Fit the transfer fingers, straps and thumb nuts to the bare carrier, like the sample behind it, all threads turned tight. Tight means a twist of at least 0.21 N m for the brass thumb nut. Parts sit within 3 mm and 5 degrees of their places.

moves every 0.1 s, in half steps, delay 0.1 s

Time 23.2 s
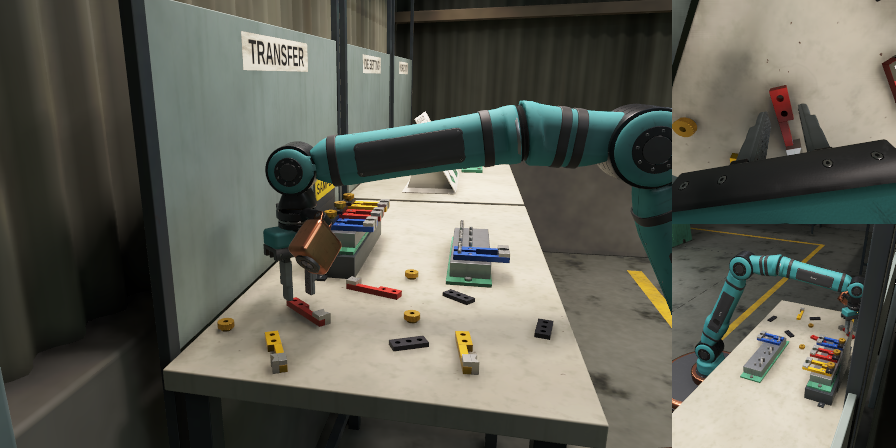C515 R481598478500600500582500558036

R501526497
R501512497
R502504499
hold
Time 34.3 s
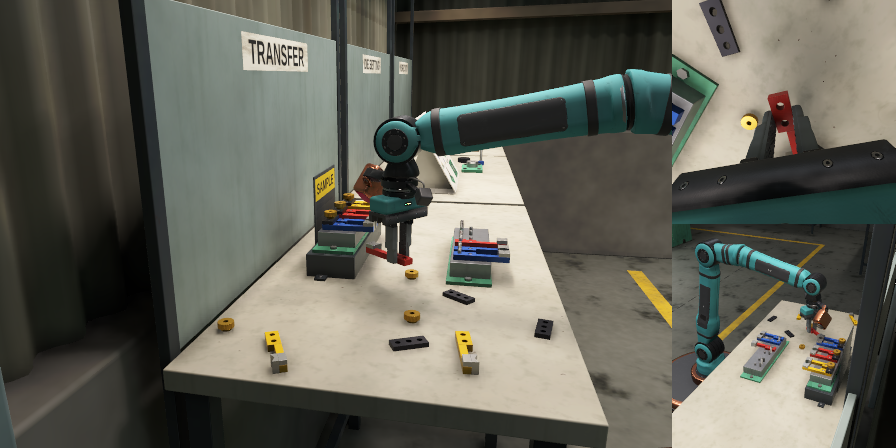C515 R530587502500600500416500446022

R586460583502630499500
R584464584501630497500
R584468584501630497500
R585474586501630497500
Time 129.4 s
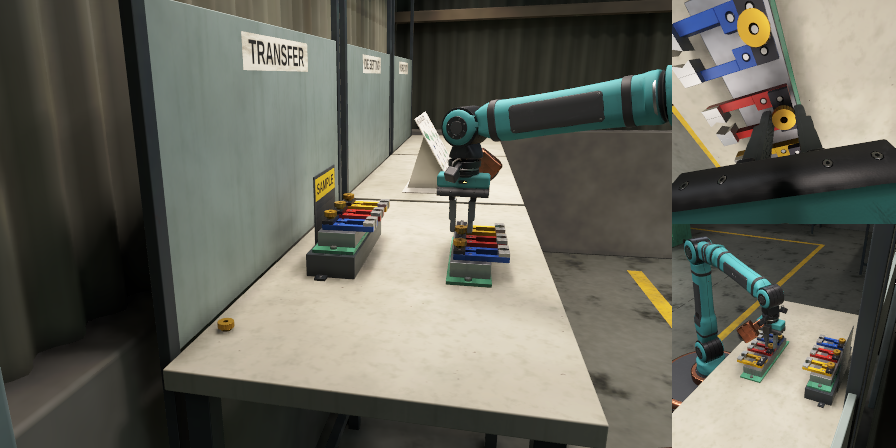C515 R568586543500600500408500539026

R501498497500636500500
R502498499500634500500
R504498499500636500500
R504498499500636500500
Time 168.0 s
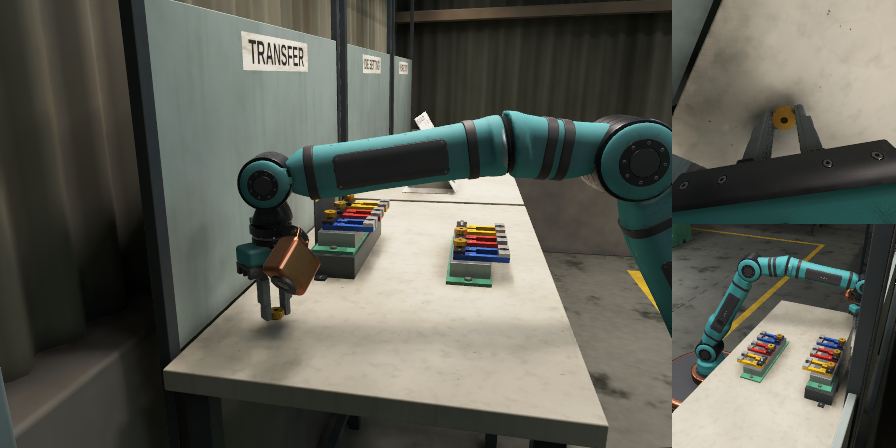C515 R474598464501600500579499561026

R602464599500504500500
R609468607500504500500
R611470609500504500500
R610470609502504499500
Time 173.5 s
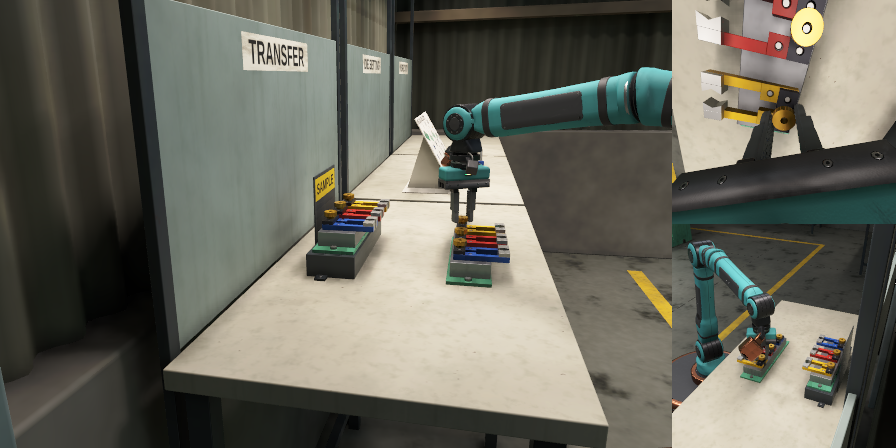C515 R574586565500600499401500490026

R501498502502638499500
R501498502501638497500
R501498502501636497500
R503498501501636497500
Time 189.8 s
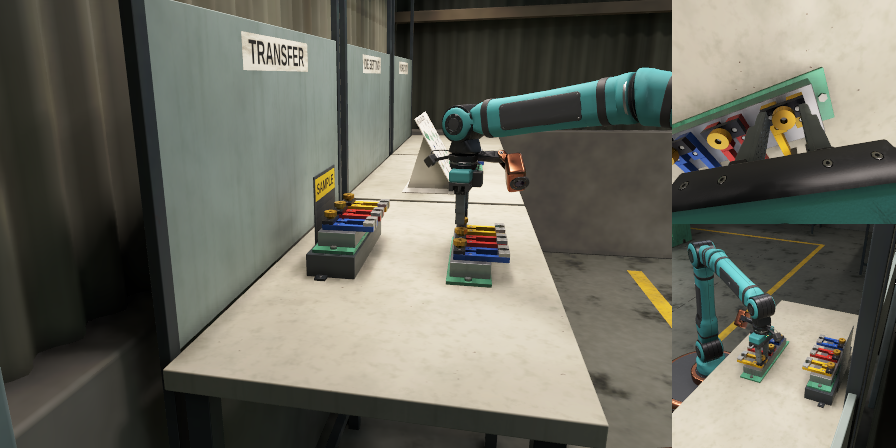C515 R573587565501600499527500596037

R504496499500364500500
R502496499500364500500
R501498497500364500500
R501498497501364502500
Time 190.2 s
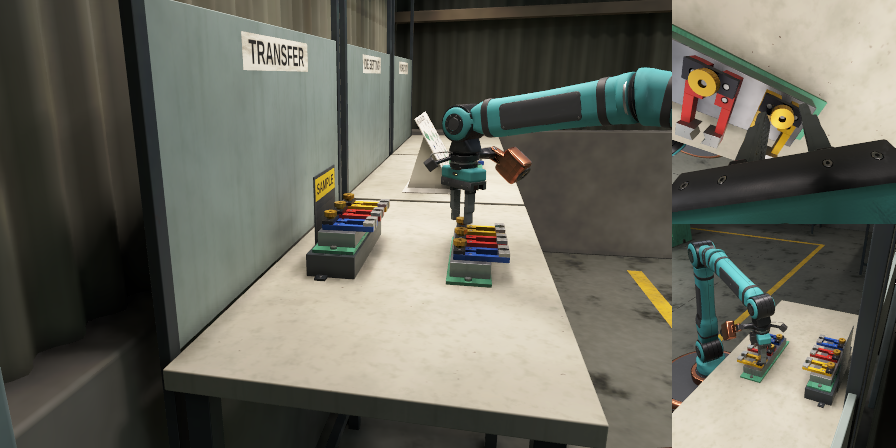C515 R573586565501600499447501585037

R503498497501364502500
R504496499501364502500
R502496499501366502500
R502496499501366502500
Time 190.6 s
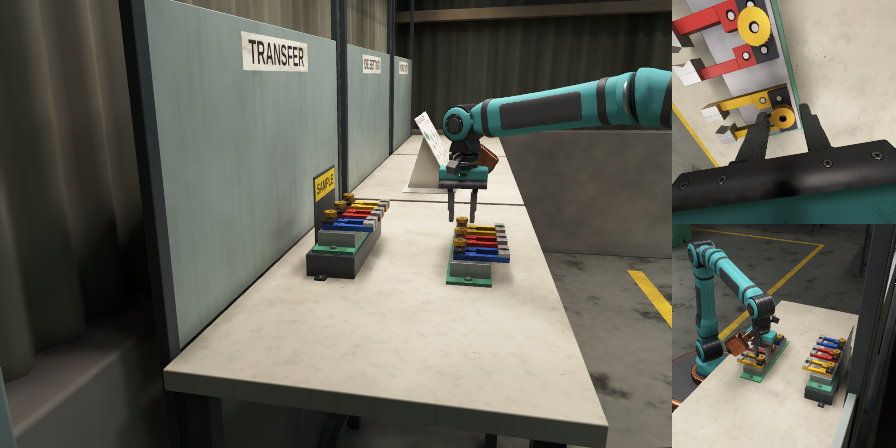C515 R573586565501600499401501517037

R501498497501364502500
R503498497500364500500
R503498497500364500500
R502496499501366502500
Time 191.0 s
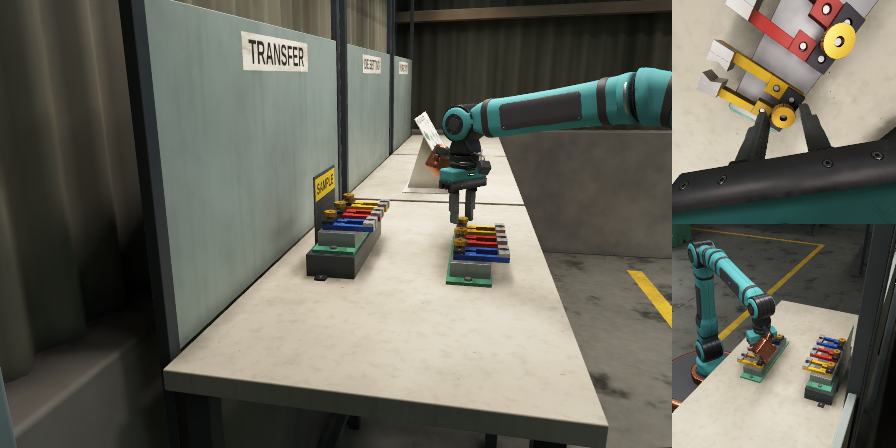C515 R573587565501600500422500438037

R502496499499364503500
R502496499499364503500
R502498499498364501500
R501498497500366500500
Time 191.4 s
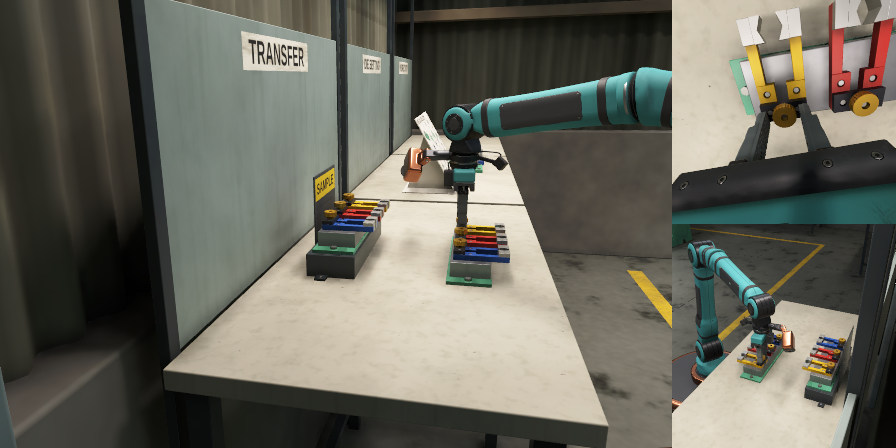C515 R573586565501600500494500400037

R501498497500366500500
R503496497498364501500
R504496499498364501500
R502498499498364501500
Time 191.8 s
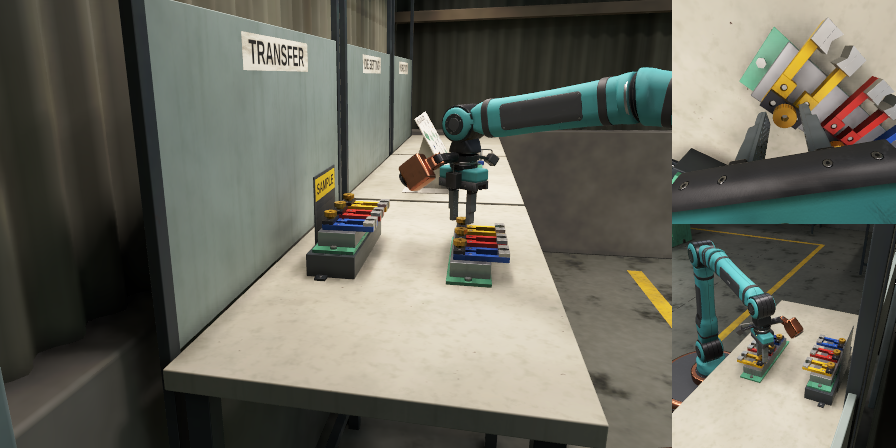C515 R573586565501600500570499428037

R502498499498366501500
R502498499498366501500
R502496499498364501500
R501496497500372500500
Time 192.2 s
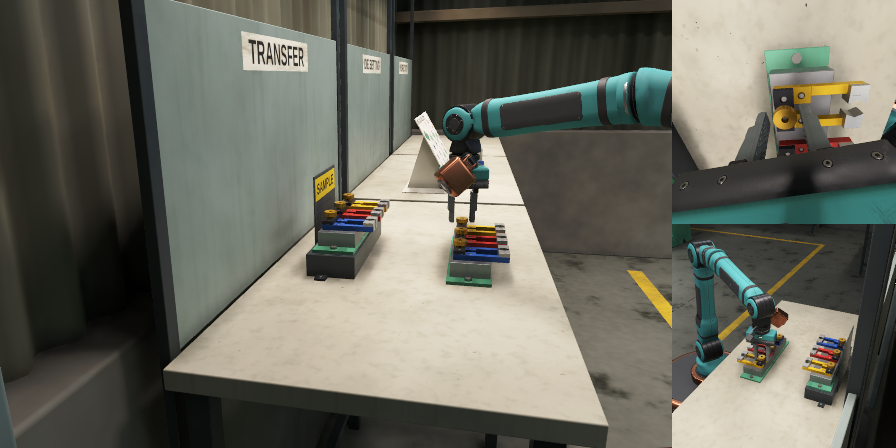C515 R573587565500600500600500503037

R501498497500410500500
hold
hold
hold
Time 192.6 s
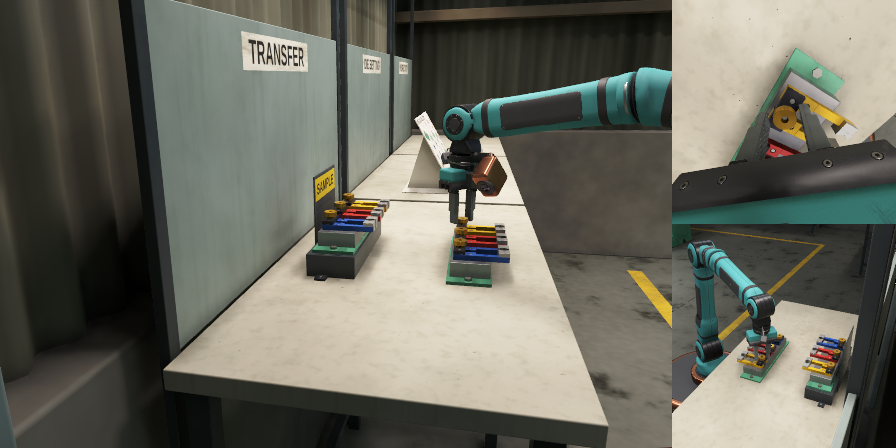C515 R573587565500600500586500551037

hold
R504496499500546500463
R504496499500592500500
R502496499502628499500
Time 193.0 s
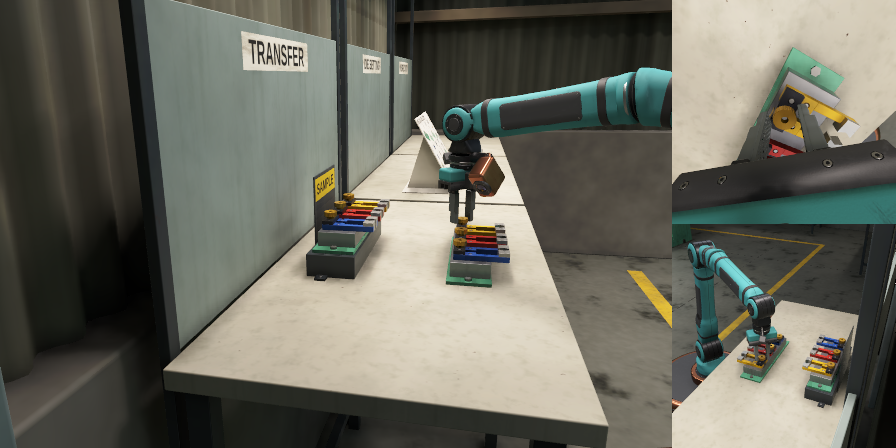C515 R573587565500600499592500539027

R501496497502636499500
R501496497500636500500
R499496498500636500500
R499496498500636500500
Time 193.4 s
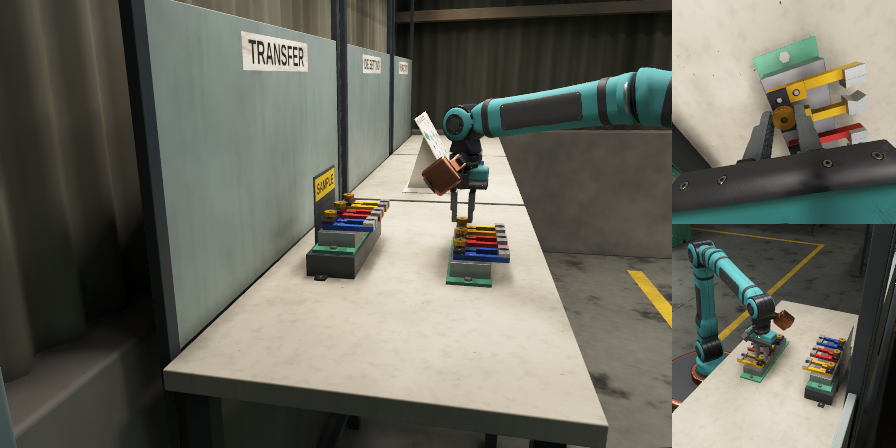C515 R574587565501600499591499458026

R499496498502636499500
R499496498503634501500
R497496499503634501500
R498496501503636501500
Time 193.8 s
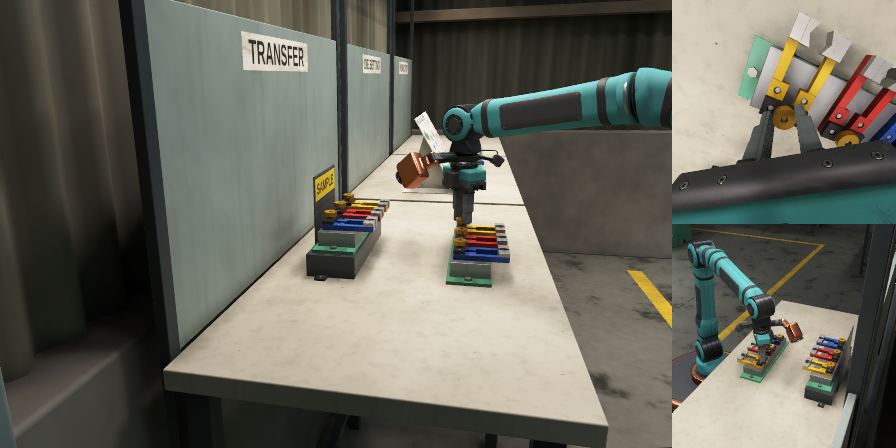C515 R574587565501600499530499405026

R498496501503636501500
R498496501503636501500
R498496501503636501500
R498496501504636499500
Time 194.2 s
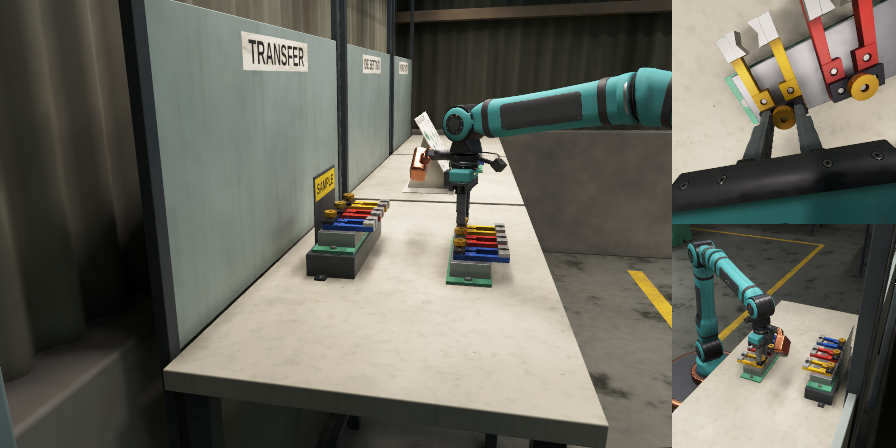C515 R574587565501600498449499414026

R499496503504636499500
R499496503504636499500
R499496503504636499500
R499496503502634499500
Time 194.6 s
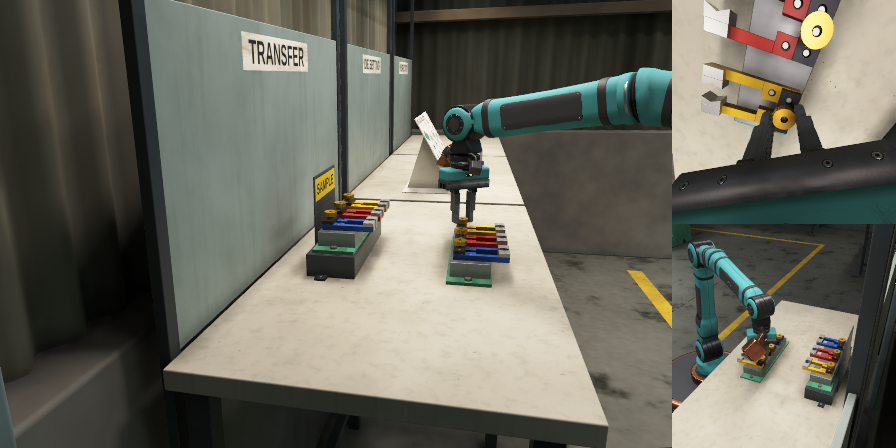C515 R574587565500600499402500480026

R501496502502634499500
R501496502502636499500
R501496502502636499500
R501496502501636497500
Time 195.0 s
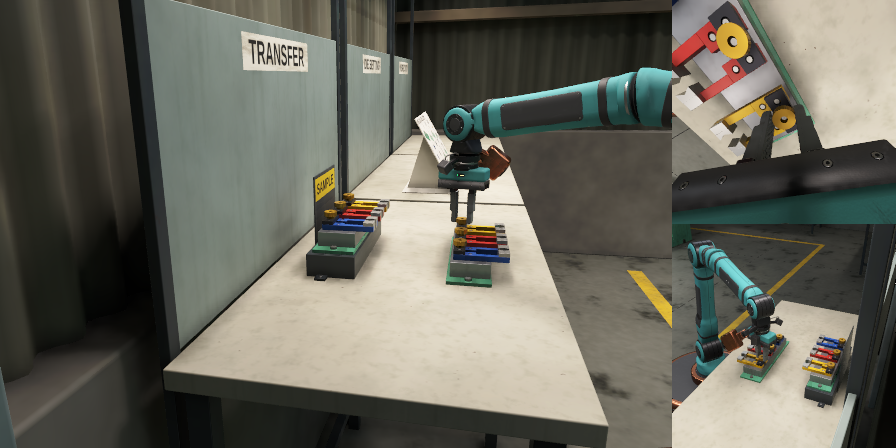C515 R573587565500600499420500559026

R501496502501636497500
R503496501501636497500
R503496501502636499500
R503494501500634500500
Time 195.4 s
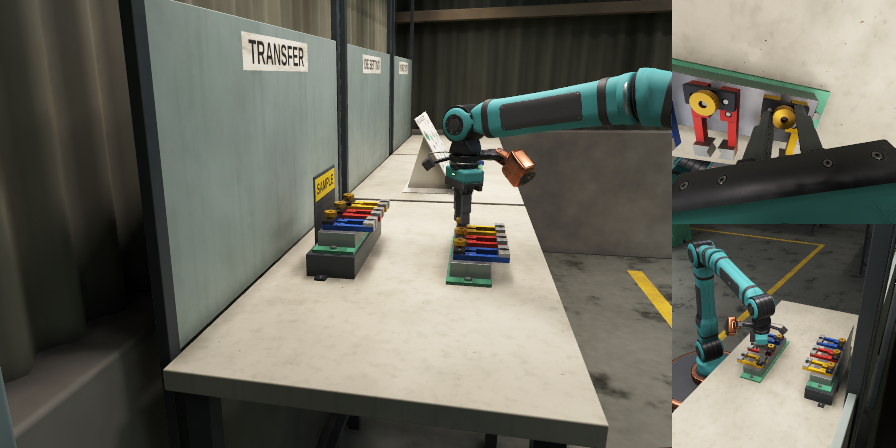C515 R573587565501600499491501600026

R503494501500628500500
R502494499500588500500
R502494499500544500500
hold
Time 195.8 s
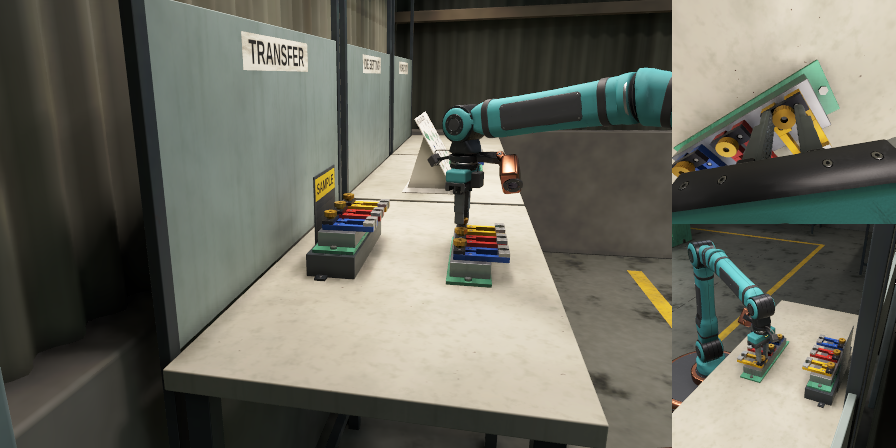C515 R573587565500600499555500583026

hold
hold
R502494499500456500511
R502494499500414500500
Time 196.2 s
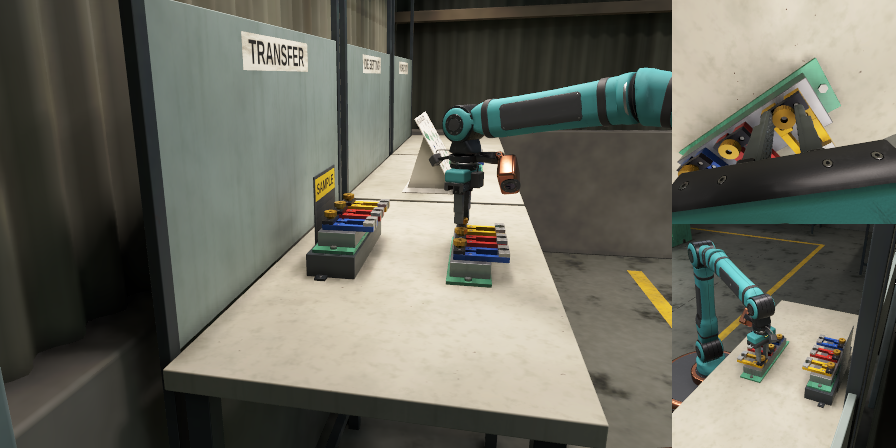C515 R573587565500600499557500582028

R502496499500382500500
R502498499501374502500
R502498499501374502500
R503498497501374502500
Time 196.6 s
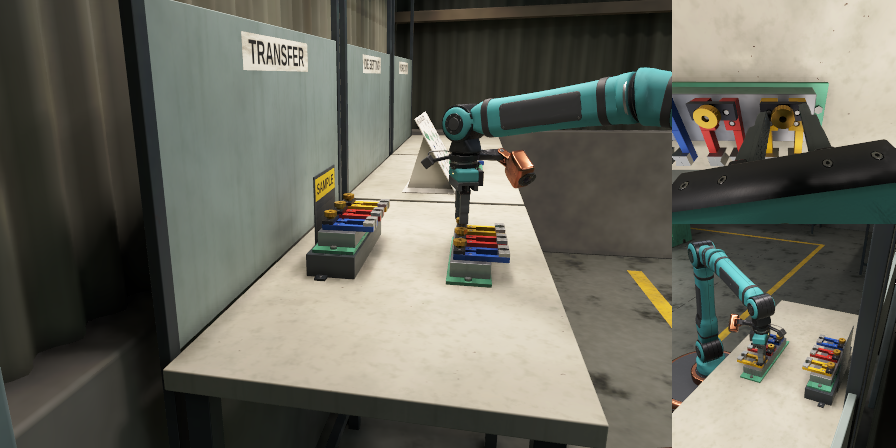C515 R573586565500600499491501600037

R503498497500374500500
R501498497500374500500
R502496499500374500500
R502496499501374502500
